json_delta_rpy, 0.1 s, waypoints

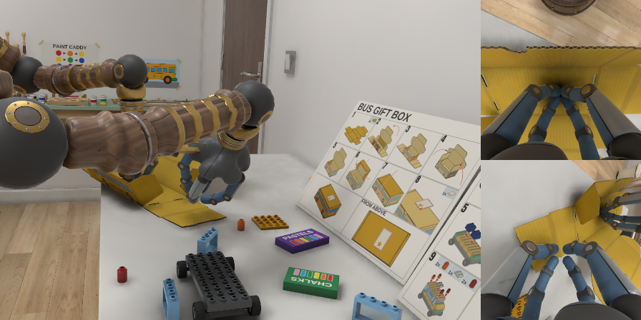R 656 -251 57, -3 63 -78, 77 51 38, 19, tips 0 -19 179, 19 0 179, 0 19 179, -20 0 179. L 601 14 21, 3 0 -100, -79 61 -2, 6, tips 0 12 178, 13 0 178, 0 -13 178, -13 0 178. Base. Camera 190 -1131 371, 53 82 -23, 84 -53 6

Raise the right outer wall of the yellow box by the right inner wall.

{"right": {"position": {"x": -8.9, "y": -52.9, "z": -10.0}, "rotation": {"roll": -8.3, "pitch": 19.6, "yaw": -24.5}, "thumb": {"thumb_x": 0.0, "thumb_y": -0.3, "thumb_z": 0.0}, "index": {"index_x": 0.4, "index_y": 0.0, "index_z": 0.2}, "middle": {"middle_x": 0.0, "middle_y": 0.8, "middle_z": 0.2}, "ring": {"ring_x": -0.7, "ring_y": -0.2, "ring_z": 0.1}}, "left": {"position": {"x": -0.1, "y": 0.3, "z": -11.1}, "rotation": {"roll": -0.3, "pitch": -0.4, "yaw": 0.1}, "grip": 0.07, "thumb": {"thumb_x": 0.0, "thumb_y": 8.7, "thumb_z": 4.3}, "index": {"index_x": 6.5, "index_y": 0.1, "index_z": 3.3}, "middle": {"middle_x": 0.0, "middle_y": 1.4, "middle_z": -0.3}, "ring": {"ring_x": 0.6, "ring_y": 0.0, "ring_z": -0.5}}, "base": {"forward": 0.2, "left": -0.1, "turn_left": 0.0}}
